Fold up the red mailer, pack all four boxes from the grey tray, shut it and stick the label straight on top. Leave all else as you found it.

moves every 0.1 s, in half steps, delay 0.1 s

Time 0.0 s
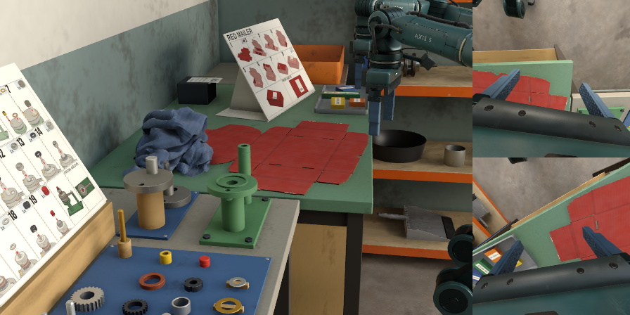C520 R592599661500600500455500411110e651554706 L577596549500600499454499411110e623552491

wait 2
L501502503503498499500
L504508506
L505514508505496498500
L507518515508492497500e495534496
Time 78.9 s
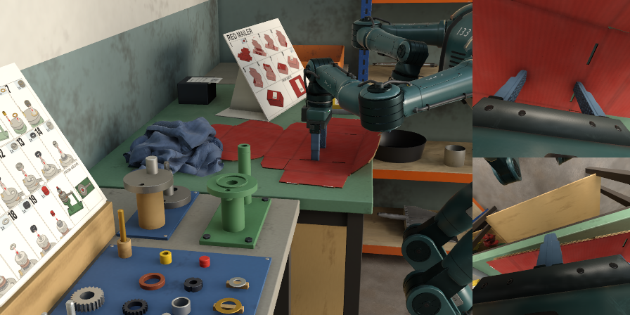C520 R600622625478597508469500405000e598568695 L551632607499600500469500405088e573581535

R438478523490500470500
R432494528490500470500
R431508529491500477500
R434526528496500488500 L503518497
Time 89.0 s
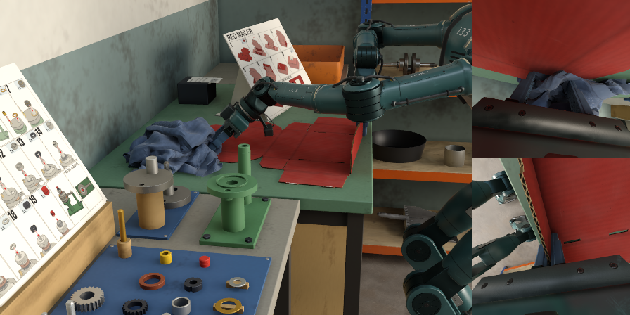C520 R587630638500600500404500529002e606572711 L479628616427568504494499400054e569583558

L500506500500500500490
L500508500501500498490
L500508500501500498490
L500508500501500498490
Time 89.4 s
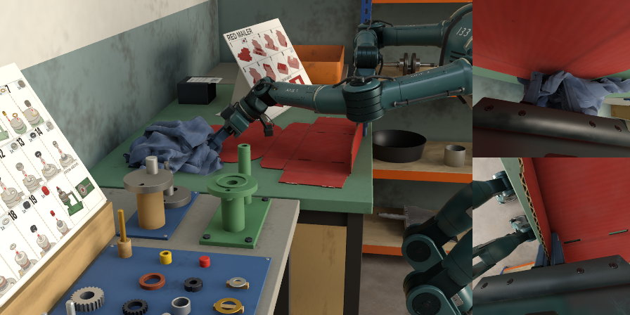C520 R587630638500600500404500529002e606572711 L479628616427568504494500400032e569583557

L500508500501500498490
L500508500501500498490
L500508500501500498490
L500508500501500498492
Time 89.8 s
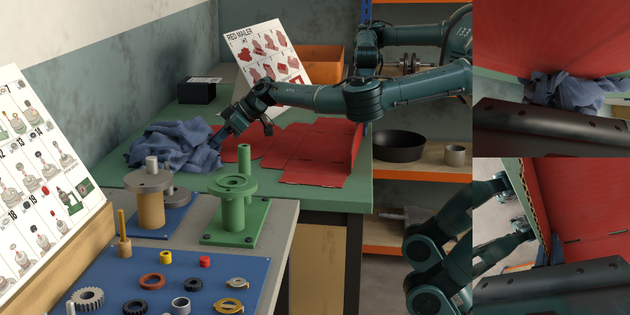C520 R587630638500600500404500529003e606572711 L479628616427568504494500400015e569583557

L501508498501500498493
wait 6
L499508497
hold
hold
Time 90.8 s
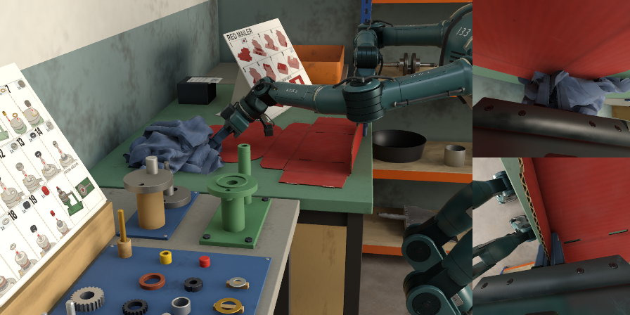C520 R587630638500600500404500529003e606572711 L479628616427568505494500400009e569583557

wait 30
L497506497
L493504495
R502502501 L491502495
L488500493
L484498492
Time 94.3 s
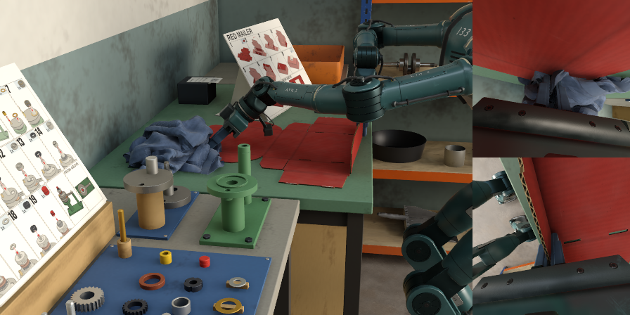C520 R587630638500600500404500529003e606572711 L479628616427568505493500400008e569583558

L482496491499498502500
L482494491
R510502502 L481494488
R513502501 L479494488499500504500
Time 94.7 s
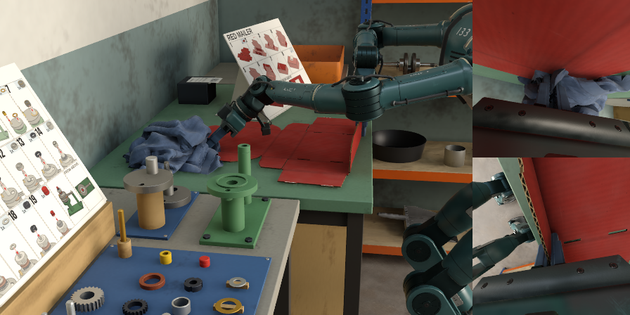C520 R586630638498600500404498529003e606572711 L478628616428569505493500400008e569582559

R515504501 L477494487
R517504500 L474494484
R521504501 L472496483500498506500
R523504502 L470494482500498506500
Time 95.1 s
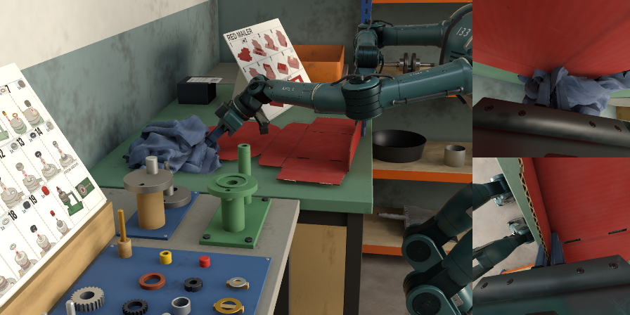C520 R586630638496600499404497529003e606572712 L476627616428569507491500400007e569582559

R527506502 L468494477498498506500
L467494479497498507500
R529506502 L464492476
R532506501 L462494475498496510500
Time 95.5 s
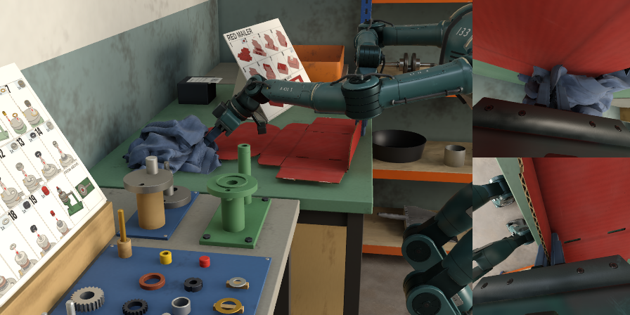C520 R586630638495600499405495530003e606572712 L475627616429570509488501401007e569582560

R533508502 L461494474498496510500
R500500500500500500500 L500500500500500500500
hold
hold
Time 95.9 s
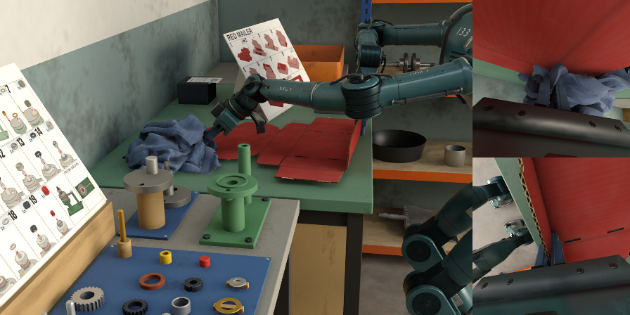C520 R585629638492600500405493530003e606571712 L475626616430571511487502401006e569582559

hold
hold
hold
hold
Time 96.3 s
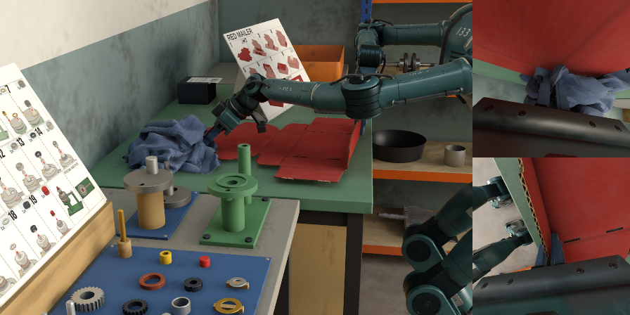C520 R585629638493600500405493530003e606571712 L475627616430570510487502401006e569582560

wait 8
R508502501 L489502494
R510502502 L486500492
R513502501 L482500491
R515504501 L479498488
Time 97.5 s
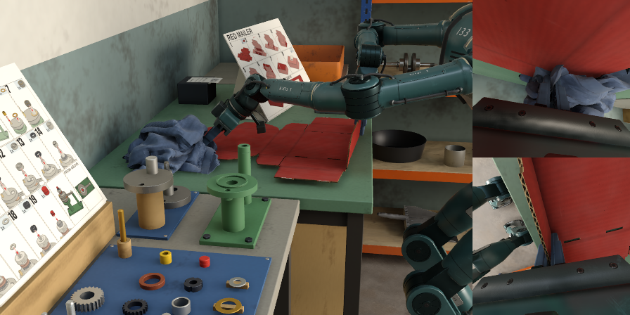C520 R585629638492600500405492530003e606571712 L475627616430571511487502401006e569582560

R519504501 L477498487
R521506501 L474498484
R525506501 L472498483
R527506502 L469498480
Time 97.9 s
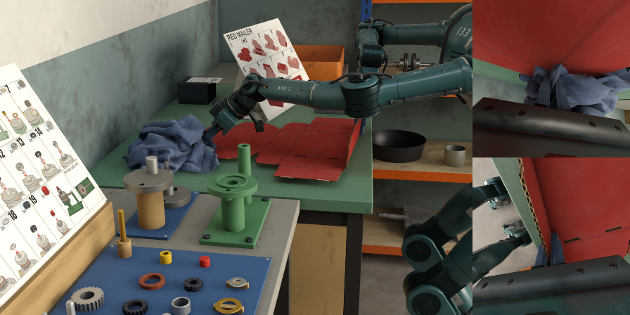C520 R585629639490599500405490530003e607571712 L474627617431572511486502401007e569582562

R530506501 L465498478
R533508502 L464498476
R536508501 L463498473
R538510502 L459498472
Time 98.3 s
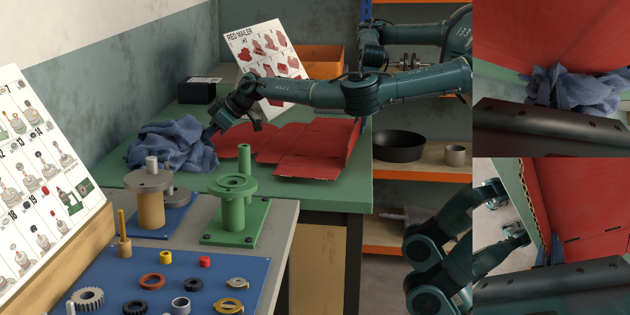C520 R586629639488599501405489530003e607571712 L472626616432572512485503401007e569581564

L479502492500496506495
hold
L495498496
hold
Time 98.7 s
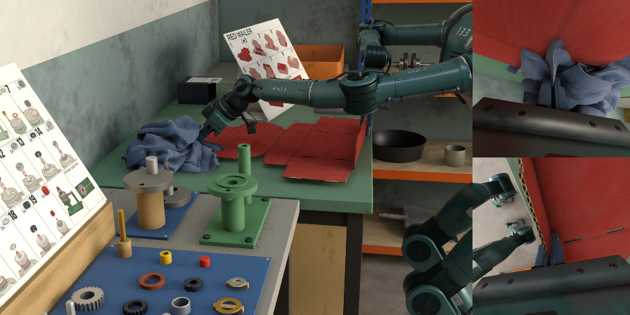C520 R589630639493600499405493530003e607572713 L468626614430570510488502401003e569581566

hold
hold
L495498496
hold
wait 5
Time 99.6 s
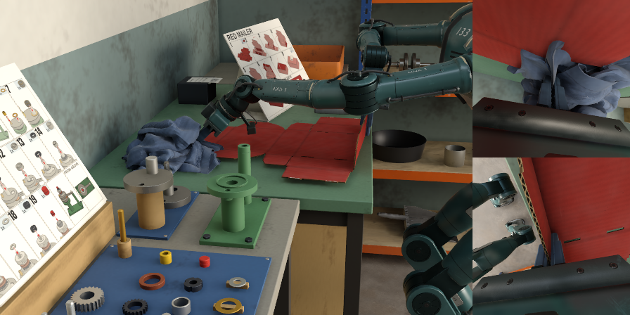C520 R589630639493600499405493530003e607572713 L468627614429570510488502401003e569581566

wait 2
L491496495499500504500
L488492493499500508500
L486490492500498511500
L484490492499498513500
L482488491499498513500
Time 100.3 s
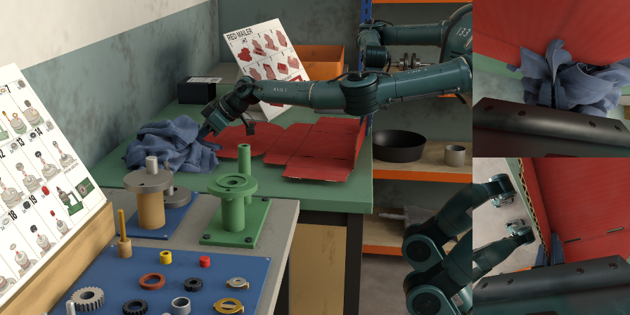C520 R589630639492600499405493530003e607572713 L467626614426567510488502401003e569581565

L482488491499498513500
L481488488499498515500
L479488488499498515500
L477486487499496513500
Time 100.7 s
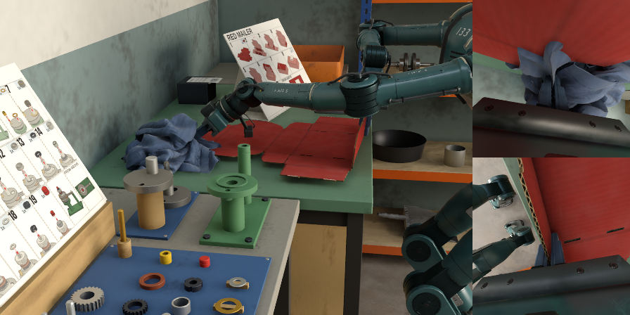C520 R588630639491600499405492530003e607572713 L465624614422561510488501401003e569582565

L478486485499496515500
L476486484499496515500
L475486482499496515500
L479486483499498513500
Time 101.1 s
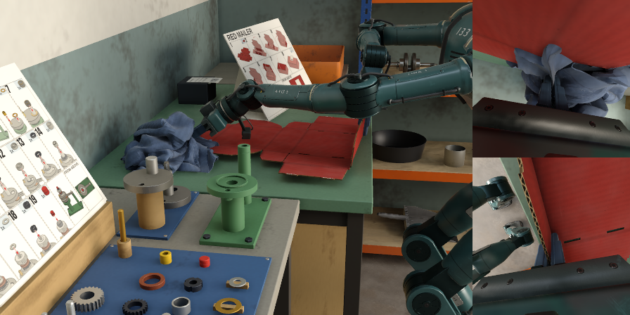C520 R587630639490599499405491530003e608572713 L463623614418556510489501401003e569582565

hold
hold
hold
R516504502 L484494485
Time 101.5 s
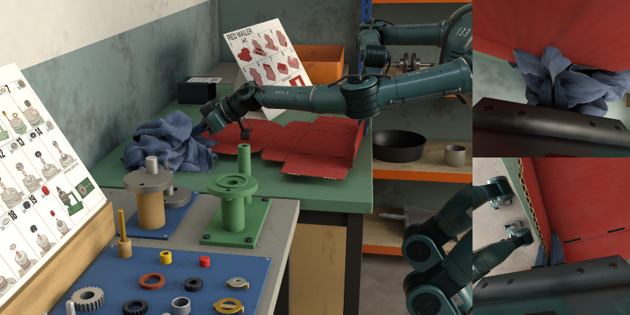C520 R588630639490600499405491530003e608572713 L463622613417554510488501401003e569583564

hold
hold
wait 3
R520504503
R525504503
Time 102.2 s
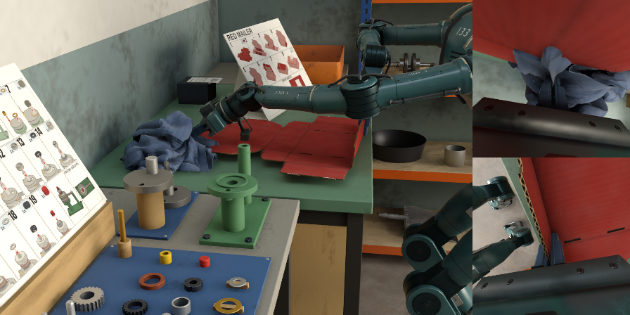C520 R588630639490599498405491530003e608572714 L463622613417554510488501401003e569583564

R526504504
R526506504 L485492484498496506500
R528506506 L483492483
R530506505
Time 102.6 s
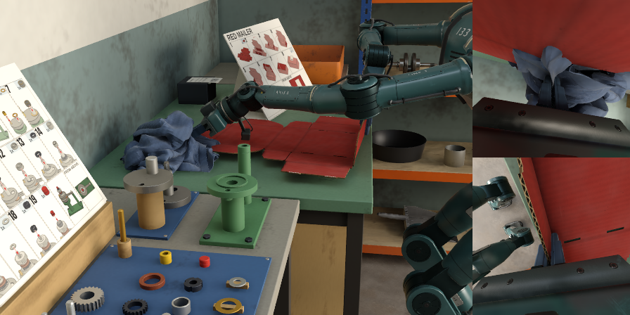C520 R589629639489599498405490530003e608572714 L463622614417554510488501401003e569583564

R530506505
R530506505
R532506506
R535506505
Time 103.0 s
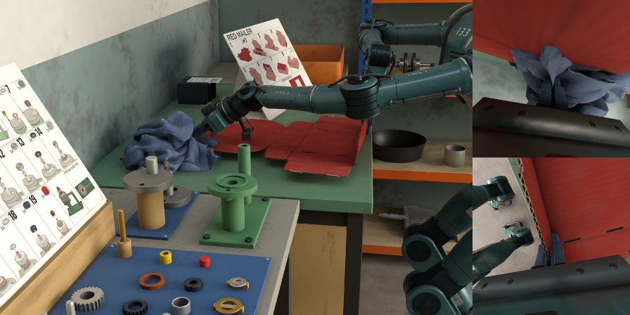C520 R590629639488599498405489530003e608572715 L464622614417555511488501401003e569583564

hold
R530508505
hold
hold
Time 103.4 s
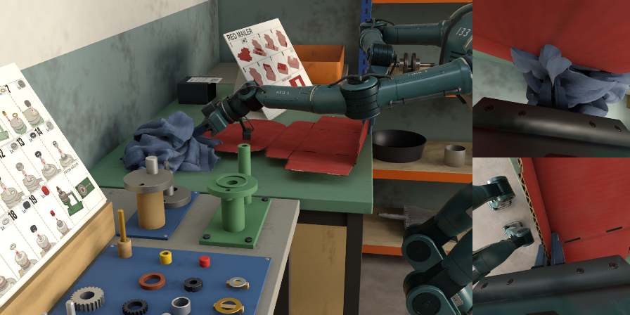C520 R591629640488599498405489530003e609572715 L464623614417555511488501401003e569583563

hold
hold
hold
hold
hold
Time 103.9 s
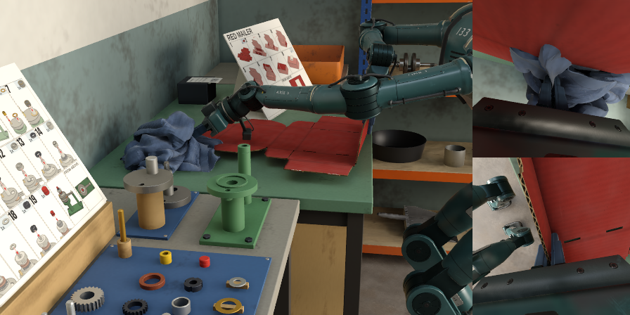C520 R591629640488599498405489530003e609572715 L464623614417555511488501401003e569583563

hold
hold
R525508503 L482492480498498506500
R521508501 L487496482497498503500
R517508500 L493500485497500501500
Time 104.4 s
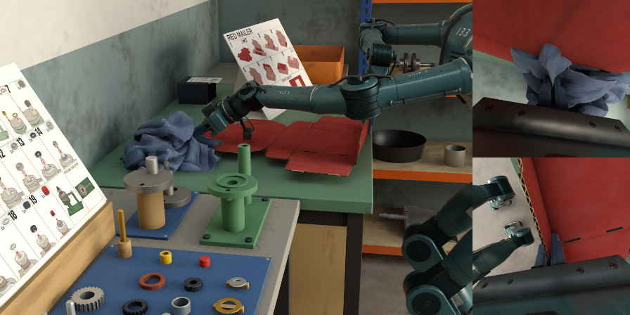C520 R591629639489599498405490530003e608572715 L465623614418556511487501401003e569583563

R513508501 L495502490497502501500
R508506501 L499504491498502499500
R504504501 L504504495497502497500
R500502500 L507504498497502497500e498492493
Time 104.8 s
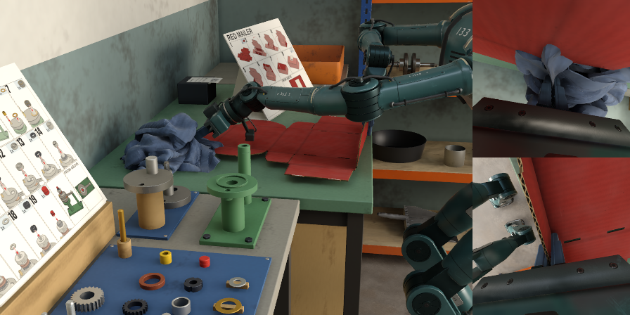C520 R591630639492600499405492529003e608572714 L466624614419558513485500401003e569583561

R496502499 L510506502497504497500
R493500497 L512506502500504496500
R491500496500500500521 L512508502500504496500
R492500499500500500500 L507506503
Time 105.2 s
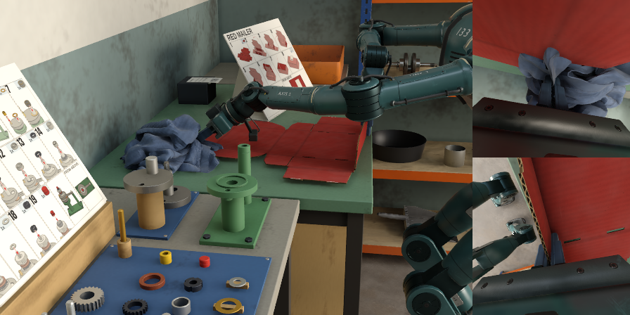C520 R590630639494600500405494530003e607572713 L469626615421560514482500402003e569583559

R496500500
hold
R500500500
hold
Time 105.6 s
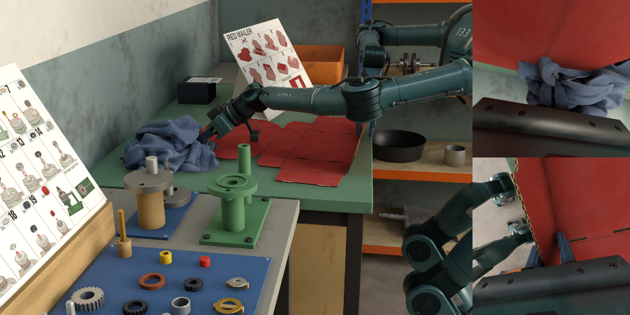C520 R589630639494600500405494530024e607572713 L469626615422561514481499402003e569583559

hold
R500494500
R500484500
R498452499
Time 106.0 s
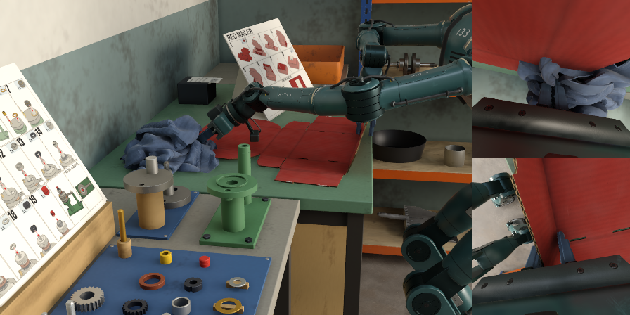C520 R589629639494600500405494530024e607572713 L469626615422561514481499402003e569583559

R498422499 L502498501499502497500
R494408498500496500500 L508496501498510495500
R485416499502490501500 L513492501495520490500
R458444499509468505500 L515492501494524487500
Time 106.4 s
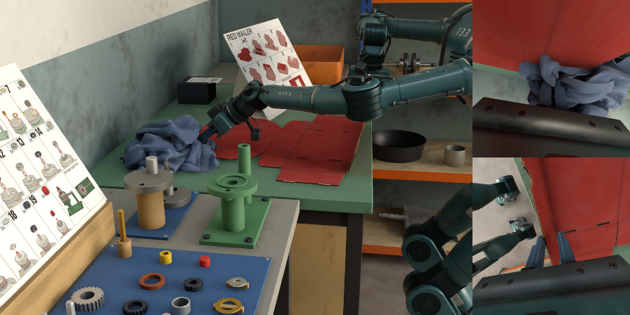C520 R588613639494600500404494528024e607565713 L470626615424563517477499403003e569582558

R428470498514444509476 L515492501494526487500
R411488498517430511500 L515494501494524487500
R405494498521426512500 L515490501495524485500
R403496497520424514500 L515490501494524487500
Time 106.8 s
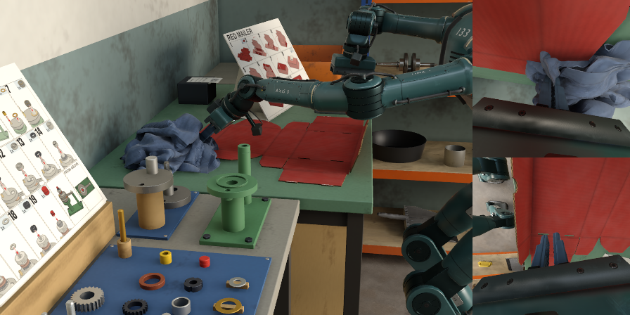C520 R572607638486599506402487485005e604559707 L473624615435571527459498409003e569580555

R401496497518422513500 L515492501496524488500
R401496497518424513500 L510496502497514492500
R401498497520424516500 L504496501499506497500
R401504495519426518500
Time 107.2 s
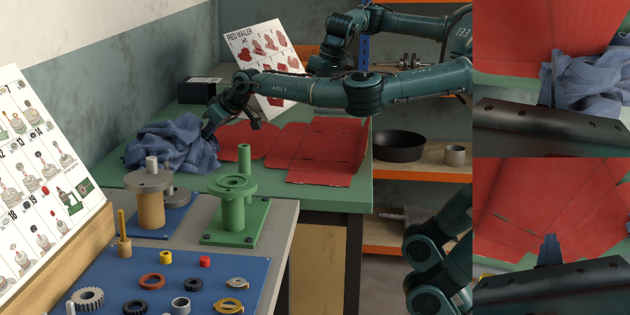C520 R551606637473596507427484433000e601557701 L476623616445576533447499415003e568579555

R402512493518432520500 L500500500
R404522487517440523500
R405532485513444526500
R405538481510448530500
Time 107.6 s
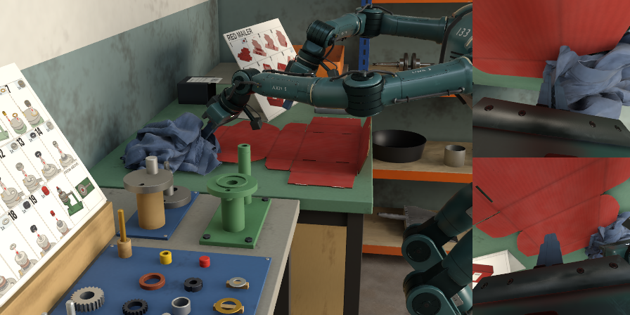C520 R528610634454589501474488404000e598560694 L476623616445576533447499415003e568579555

R406542482510452530500
R407544480509452531500
R407544480509452531500
R415542481509456527500
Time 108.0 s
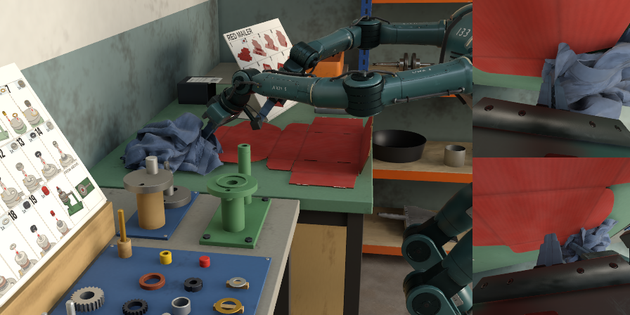C520 R510618631440579489507492401000e597566690 L476623616445576533447499415003e568579555

R424542482508462524500
R441544486504476517500
R460542491
R479534494
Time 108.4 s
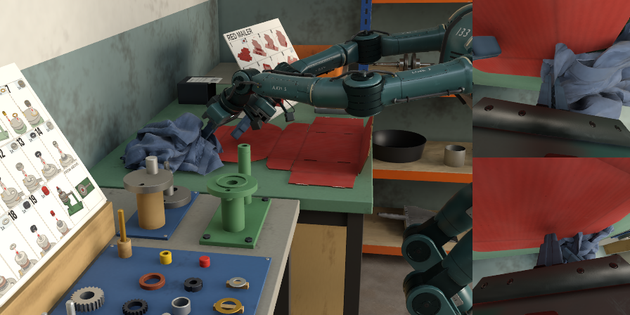C520 R496627628433571478530500405000e596576680 L476623616445576533447499415003e568579555

R493524497499500502500
R500520500
hold
hold
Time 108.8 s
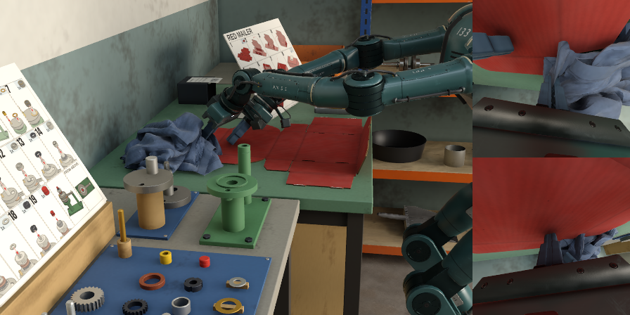C520 R494629627432570478530500405000e596578676 L476622616445576533447499415003e568579555

hold
L502492494
L506484489
L508480486
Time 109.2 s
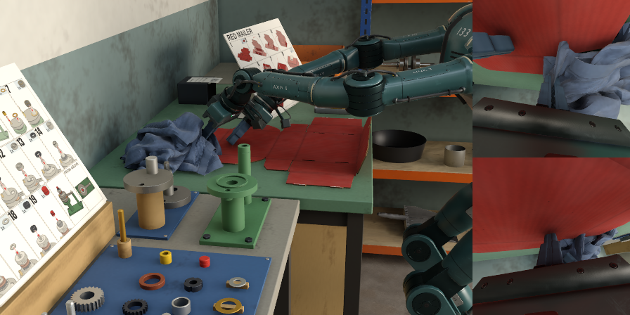C520 R494629627431569478530500405000e596579676 L477621615445576533447499415003e568579554

L509480488
L507480488
L506480489
L505480493
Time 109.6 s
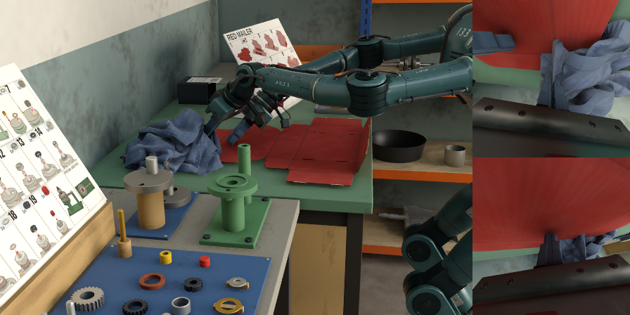C520 R493629627431569478531500405000e596579676 L478618612445576533447499415003e569577549

L503482497502502501500
L503482499e499488491
L502482501502500501500e501486492
L502482501
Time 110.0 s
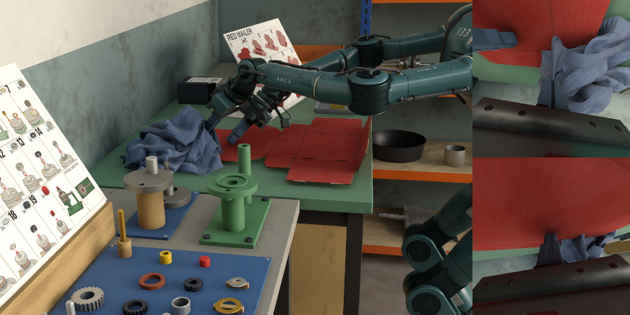C520 R493629627431569478531500405000e596578676 L479614611445576534447500415003e569576547

L502484501501500503500
L499482502
L499480502
L501480503503500503500
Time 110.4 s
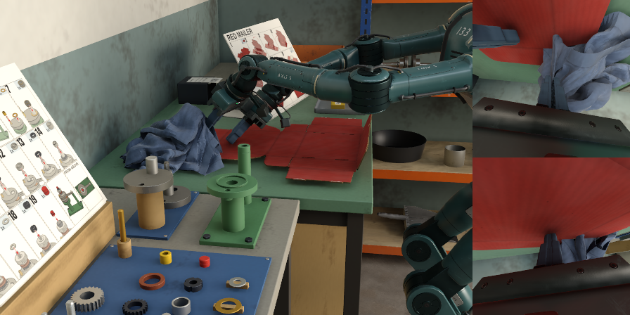C520 R493629627431569478531500405000e596578676 L480612612444576534447499415003e569574546

L502480501
hold
L500486500
hold
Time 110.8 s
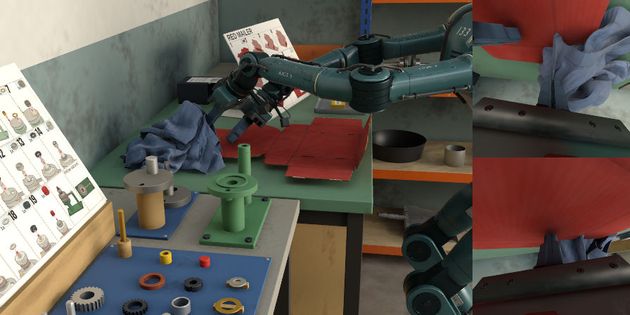C520 R493628627431569478531500405000e596578676 L480610612443575535447500415003e569574545

L499490502
hold
hold
hold
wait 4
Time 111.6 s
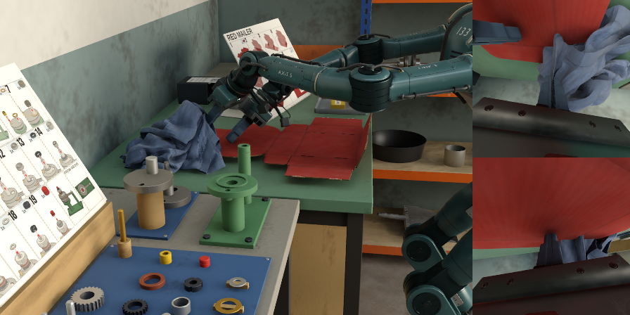C520 R493628627431569478530500405000e596578676 L480610612443575535447500415003e569574545

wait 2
L501488498
L501484498
L500482500503500503500
L500482500
L499480497
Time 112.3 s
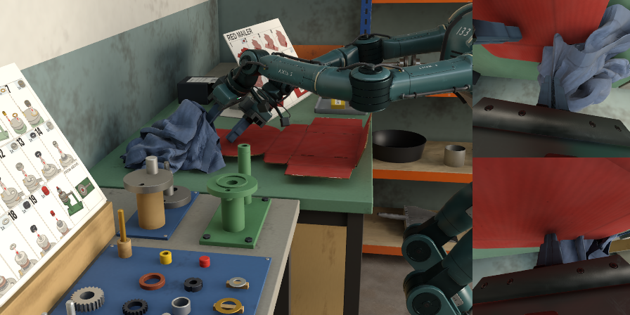C520 R493628627431568478530500405000e596578676 L480609612443574535447500415003e569573545

L498478499
L498478499502502505500
L500476500
L499474497
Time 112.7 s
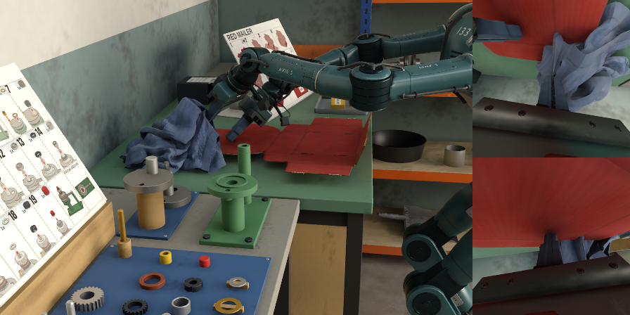C520 R493627627430568478530500405000e596577676 L480607611443574536447500415003e569573544

L498472499
L498472499
L501468498504500506500
L499466497
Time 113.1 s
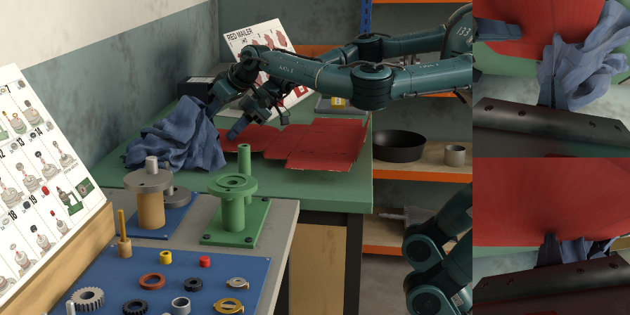C520 R493626627430568478530500405000e596577677 L480606611443574536447499415003e569572544

L496468499
L496470500
hold
L498474499
